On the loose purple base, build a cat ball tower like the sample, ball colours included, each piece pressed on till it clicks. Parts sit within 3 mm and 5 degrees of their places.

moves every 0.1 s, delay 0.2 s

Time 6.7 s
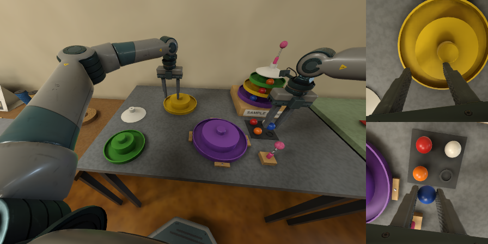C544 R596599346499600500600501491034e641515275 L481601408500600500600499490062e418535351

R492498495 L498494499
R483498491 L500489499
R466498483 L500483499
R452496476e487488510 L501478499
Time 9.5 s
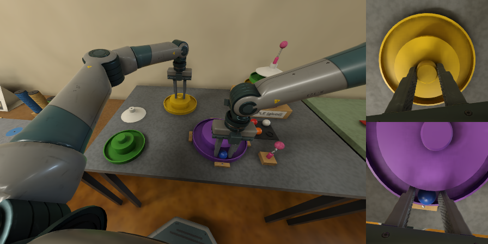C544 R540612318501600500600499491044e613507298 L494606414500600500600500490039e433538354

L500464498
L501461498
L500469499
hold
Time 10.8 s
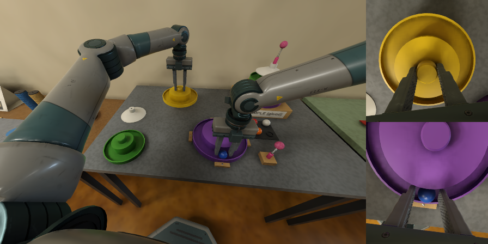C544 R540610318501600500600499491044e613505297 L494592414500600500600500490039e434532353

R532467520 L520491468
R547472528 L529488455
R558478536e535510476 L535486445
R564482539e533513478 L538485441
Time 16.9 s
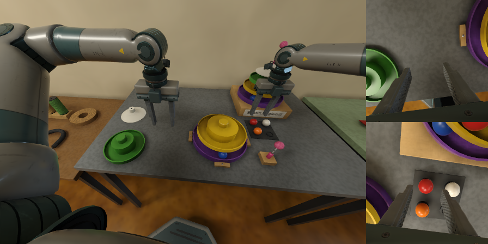C544 R593600369501600501600499491054e629519292 L476587336501600501600499491062e391522337

L420509491e430530444
Re497499502 L422509491e436530441
L433508492e448529447
L447507494e462522457
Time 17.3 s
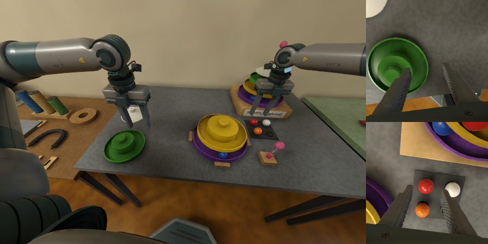C544 R593600369501600501600499491054e629519292 L455589335501600501600499491062e368531322

L467504496
hold
hold
hold
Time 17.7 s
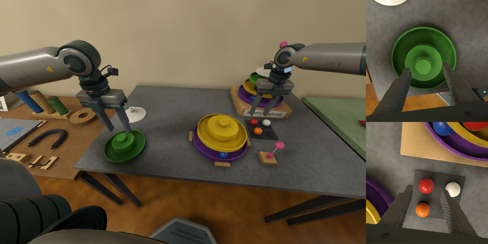C544 R593600369501600501600499491054e629519292 L434592333501600501600499491062e355539307

hold
hold
R500512498
R500524499
R500529499
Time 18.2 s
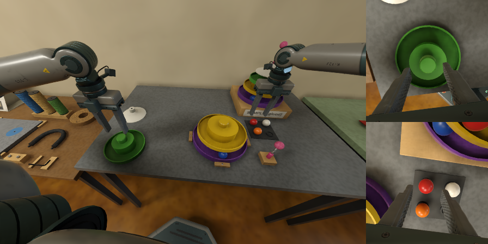C544 R593600369501600500600499491054e629519292 L433592332500600500600500491062e353539305

R501526500
R500520499
R500517499
R500514499
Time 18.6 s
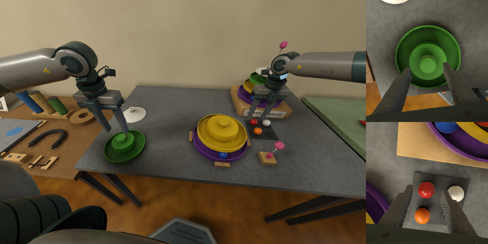C544 R593607369501600500600499491054e629523294 L433592332500600501600500491062e353539306

R501513498
R501510499 L500499499
R501506499500500500476
R500502499
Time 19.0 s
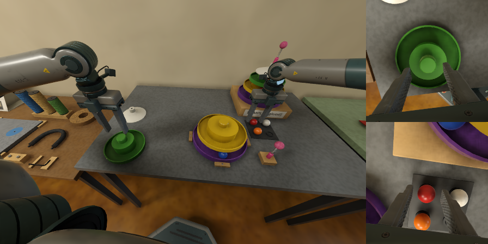C544 R593613369501600500600499491054e630525294 L433592332500600501600500491062e354539306

R500499499
hold
R500498499
R500495499500500500495
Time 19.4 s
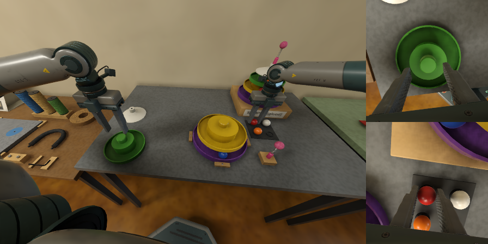C544 R593614369501600500600499491035e630526295 L432592332500600501600500491062e353539305

R500491499
R500482499e497491499
R501473498e497486497
R501465498e496482496
R501463498
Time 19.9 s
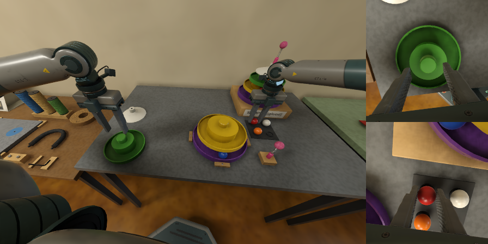C544 R593612369501600500600499491034e629525294 L432592332500600500600500491062e353539305

R500471499
hold
R500492499
hold
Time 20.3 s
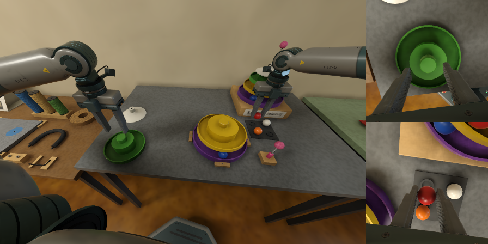C544 R593602369501600500600499491034e629520293 L432592332500600501600500491062e353539305

hold
hold
hold
hold
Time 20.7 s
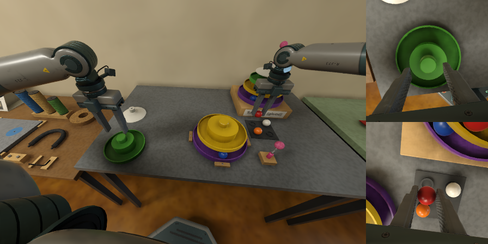C544 R593600369501600500600499491034e628519293 L432592332500600500600500491062e353539305

R501500499
R502500499
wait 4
R497492496 L501511498
R492484491 L501523497
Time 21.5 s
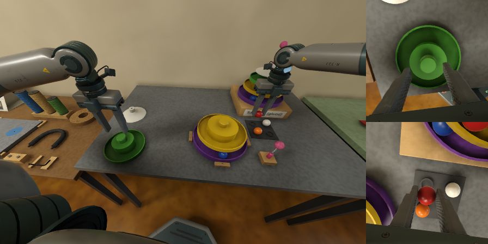C544 R593600369501600500600499491034e629519293 L432592332500600500600500491062e353539305

R480475481 L501528497
R468470470 L501525497
R457469461500500501500e498474488 L501520498
R452472456e496473488 L501517498
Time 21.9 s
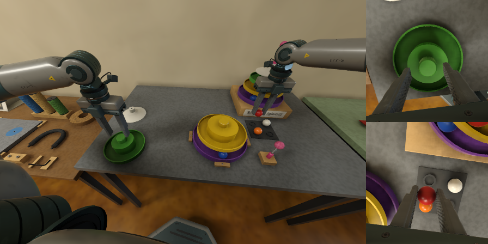C544 R591597367501600500600499491034e629517291 L433597332500600500600500491062e353541305

R449477453 L500515498
R447481452 L500513499
R446485450 L501509499
R445487450e486478498 L501505499500500500468
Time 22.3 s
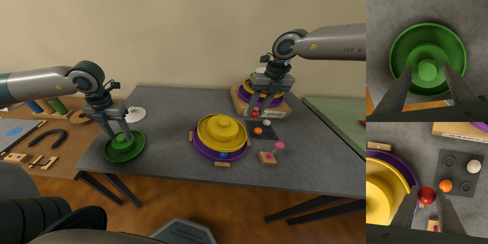C544 R578589356501600501600499491034e628509287 L433604332500600500600500491062e353543305

R445490449e482477500
R444493449e479477503 L501499499
R445498450e476480506
R447504452e474483509 L500498499
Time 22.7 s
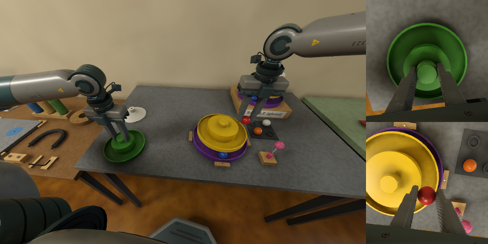C544 R559584339501600501600499491034e625501286 L433606332500600500600500491039e353544305

R456512460 L500495499
R468519470 L500491499
R481526482 L501481499
R491532490 L502472499
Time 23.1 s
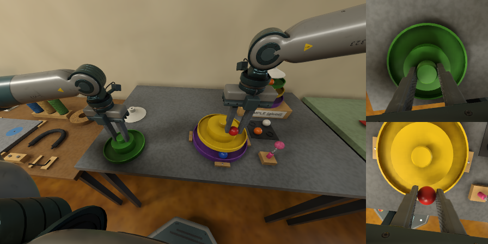C544 R544586325501600501600499491034e617495287 L433606332500600500600500491038e353544305

R497532495 L502464499
R500529498 L501463499
R500522500e497510510 L500471499
R500517500 L500482498
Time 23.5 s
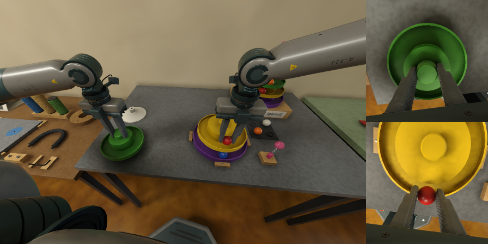C544 R540595322500600500600500491034e615498292 L433598332500600500600500491038e353542306

R500511501
R501506500500500500510
hold
R501499500
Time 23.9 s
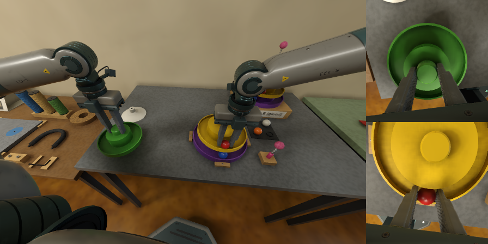C544 R540600323500600500600500491035e614501294 L433592332500600500600500491038e354540306

hold
hold
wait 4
L501499499
hold
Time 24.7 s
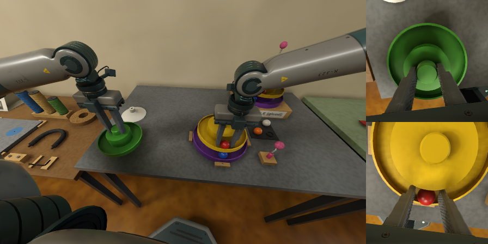C544 R540601323500600500600500491044e614501295 L433592332500600500600500491038e354540306

hold
R501493498 L510496500e508492509
R501485498 L522492501e515487519
R501473498 L540486502e529477534
R503465499501500500510 L555481504e543472546
R511466501 L566478505e553466551
R522473503500500500500 L571477505e562466552
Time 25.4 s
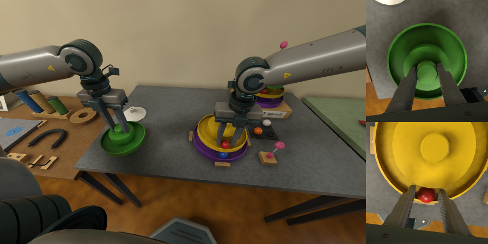C544 R541598323500600500600500491044e614499293 L436591332500600500600500491038e358537310

R540482506 L573477505e564465547
R557489509 L574477504
R568494511e546517468 L574477504
R574497511e546520466 L574477504
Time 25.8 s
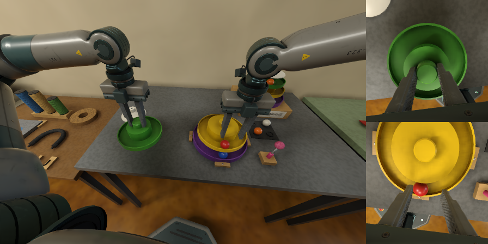C544 R546588324500600500600500491054e619496287 L458585334499600500600501491038e375526326

R576499512e543521466 L574478504
R576501512e539522467 L573479505
R576502512e536522468 L574480505
R575503512e532522470 L574480505
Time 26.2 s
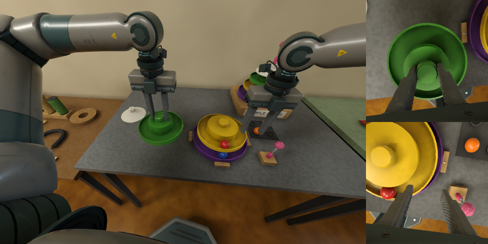C544 R563587327500600500600500491054e632502277 L477579336499600500600501491038e396517337

R575504512e528522473 L574481505
R573504512e524521476 L574481505
R563503510e519518481 L574483505
R549502508e513513487 L574485506
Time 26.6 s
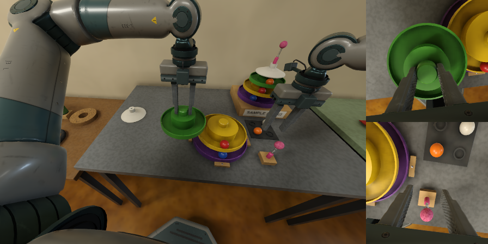C544 R589588332499600500600501491054e643508267 L502572339499600500600501491038e418510343

R530501505 L573488506
L570492506
L558500504
L543507503
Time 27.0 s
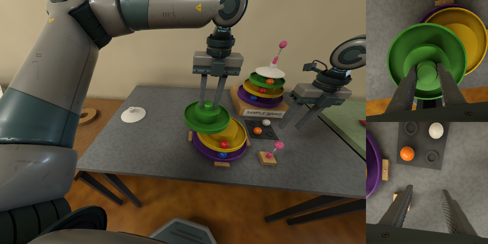C544 R606589335499600500600501491054e648513262 L524568341499600500600501491038e440506345

R499498499 L525516502
L511522501
L503523500
L500521500e501510504
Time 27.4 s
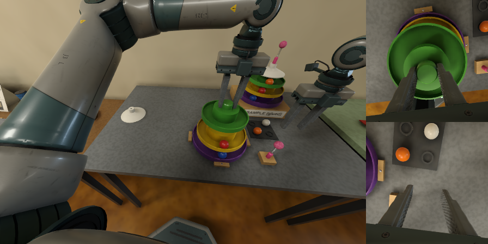C544 R607589336500600500600500491054e648514261 L540569342499600500600501491038e456508344

L499518499
L499516499
L499515499
L500515499500501499500
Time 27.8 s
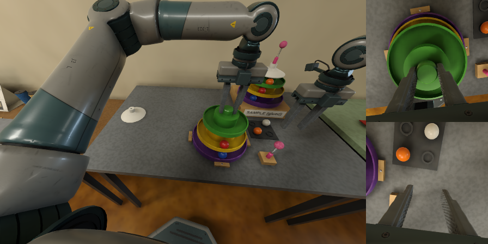C544 R607589336500600500600500491054e648513261 L542575343500600500600501491038e457511346

L500514499
L500512499
L500511498
L500514498
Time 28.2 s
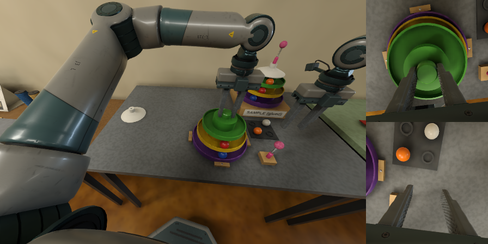C544 R607589336500600500600500491054e648513261 L541580343499600500600501491038e457513346

L500515499
hold
L500510498
L500506498
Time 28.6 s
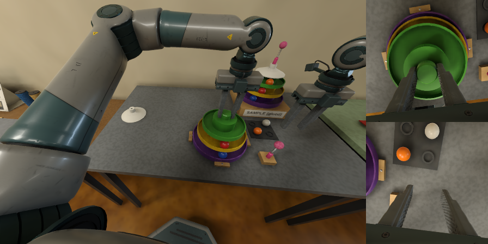C544 R608589336500600500600500491054e649514262 L542581343500600501600500491039e457514347

L500502498
L501500498
L501499498
hold
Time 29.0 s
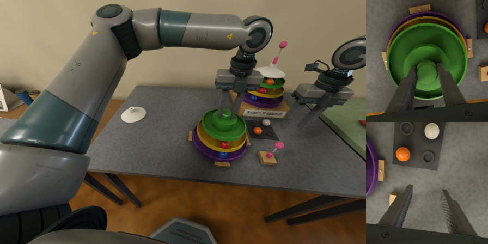C544 R608589336500600500600500491054e649514262 L541581343500600501600500491038e457513347

hold
hold
hold
R498499500
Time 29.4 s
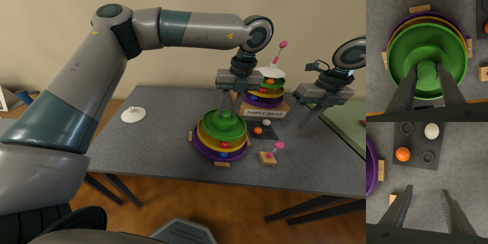C544 R607589336500600500600500491054e648513261 L542581343500600501600500491038e457513347

hold
R497499500
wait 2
R499499499
hold
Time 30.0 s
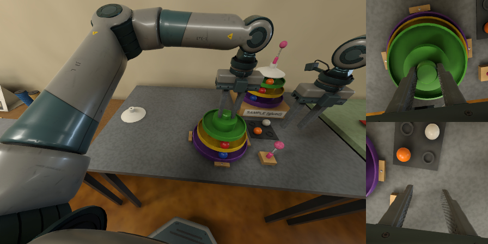C544 R607589336500600500600500491054e648513262 L542581343500600501600500491038e457513347

hold
R495502504 L500500499500500500515
R490506509 L500501499
R480513520
R472519529 L498500500
R465523535e475504545 L497495500
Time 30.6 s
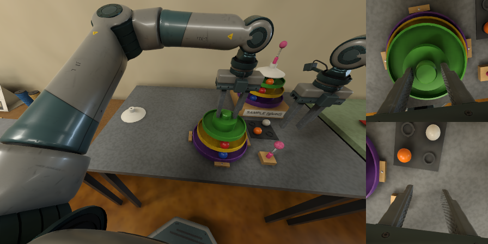C544 R606590337500600500600500491054e648513263 L542581343500600501600500491053e457513347

R463524537e472505547 L497489499
R468521531 L498478499
R476516524 L498469499
R485509514 L492468502
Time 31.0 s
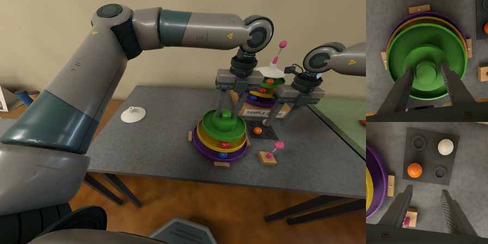C544 R597596346500600500600500491054e641514275 L541580343500600501600501491053e457513347

L481474506
L463485513e465496502
L446494520e449501504
L434501525
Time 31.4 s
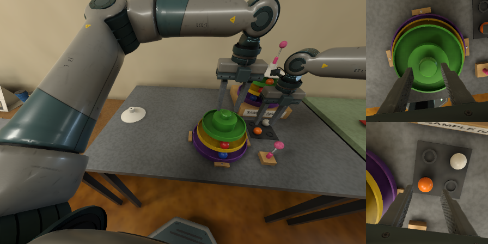C544 R591600352500600500600500491054e636516282 L540572343500600501600500491053e455509345

L429507527
L428511528
L428513528e433519500
L428514528e434519496
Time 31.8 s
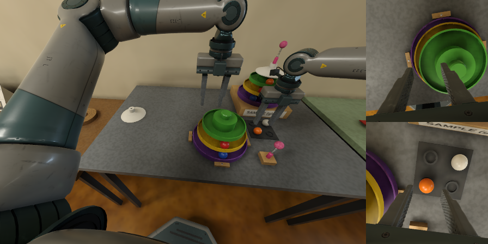C544 R591600352500600500600500491054e636516282 L523571350500600501600500491053e438510346

L427515527e436520493
L427516527e438522491
L428517527e440524489
L428518527e442523486
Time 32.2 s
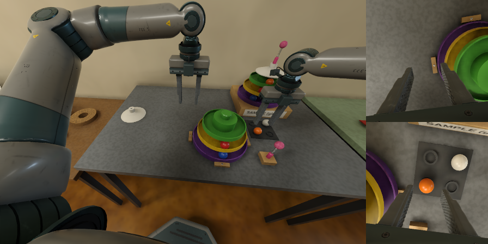C544 R591600352500600500600500491054e636516282 L504575357500600501600500491053e417516345

L429518527e446523484
L429518527e448523482
L429519527e452523481
L429519528e455522480
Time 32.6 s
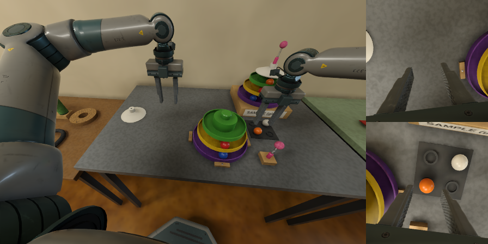C544 R591600352500600500600500491054e637516282 L480581367500600501600500491053e399522341

L429519528e458521479
L429519527500500500500e462520479
L429520527
L430520527
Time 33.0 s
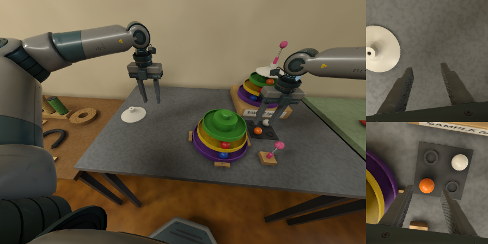C544 R591600352500600500600500491054e637516282 L458587376500600501600500491053e384529334

L432520526500500501500
L442517522
L454513517
L471507510
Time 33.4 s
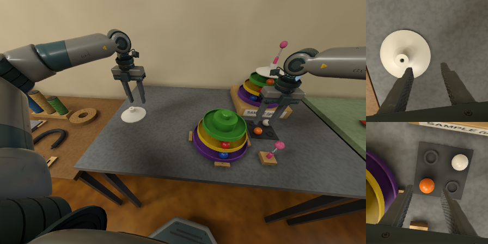C544 R591600352500600500600500491054e637516282 L437593384501600500600499491053e373535328

hold
hold
hold
hold
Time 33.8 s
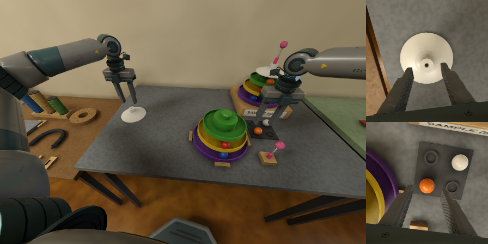C544 R591600352500600500600500491054e637516282 L425597388500600500600500491053e369538324

hold
hold
L501499499
R501500499
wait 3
R501499498
hold
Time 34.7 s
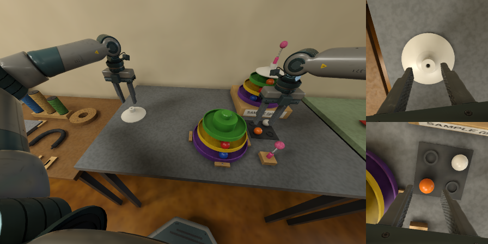C544 R592600352500600500600500491054e637516282 L425597389500600500600500491053e369538324

hold
R501512499
R500523500
R500529500
R500526500
R501520499
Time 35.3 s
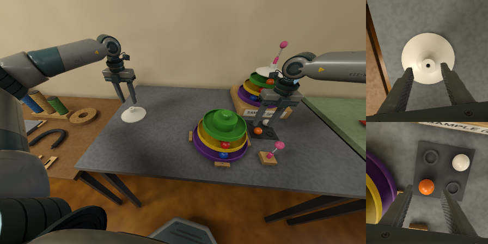C544 R592604353500600500600500491054e637517282 L425597389500600500600500491053e369538325

R501517498e500507504
R501514499
R500513499
R500510499
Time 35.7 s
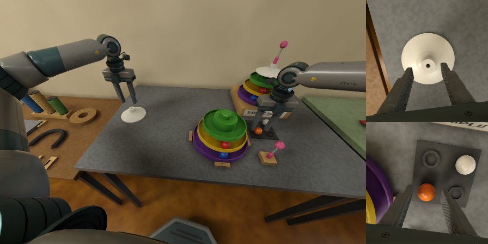C544 R592611353500600500600500491054e638521284 L425597389500600500600500491053e369538324

R500506499500500500476
hold
R500499499
hold
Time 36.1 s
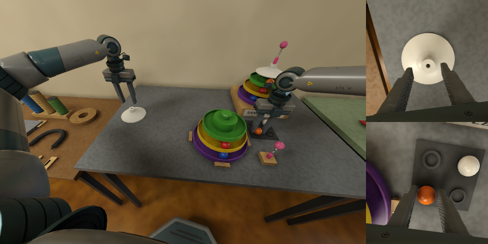C544 R592614353500600500600500491035e637522285 L425597389500600500600500491053e369538324

R500498499
R500495499501500500496
R501491499
R501482498
R501473498500500500505
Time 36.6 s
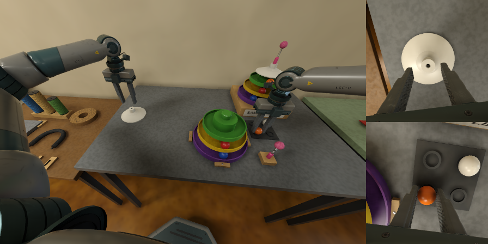C544 R592614353500600500600500491035e637522285 L425597389500600500600500491053e369538324

R500466498
R500463499
R500471499e496487497
Re496491499
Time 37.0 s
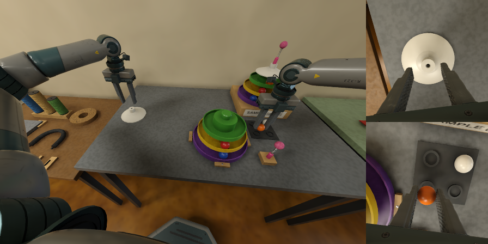C544 R592606353500600501600500491034e638520283 L425597389500600500600500491053e369538324

hold
hold
hold
hold
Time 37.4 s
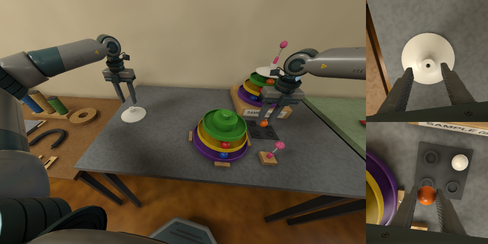C544 R592600353501600500600499491034e637516282 L425597389500600500600500491053e369538324

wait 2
R498489498 L501512498e501501501
R495478496 L502523497
R483462491 L502528496
R471452484 L501525496
R457450477e485469498 L501520497
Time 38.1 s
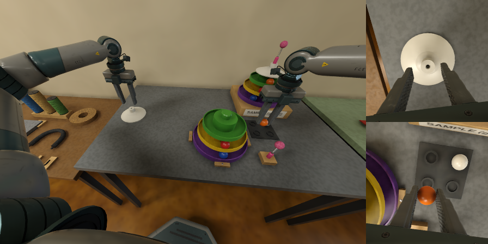C544 R591599352500600500600500491034e636514282 L425598389500600500600500491053e369538324

R448453472e481467499 L500517498
R442459469e477467502 L500515499
R438466467e474470505 L500513499
R435472465499500501500e472471507 L501509499
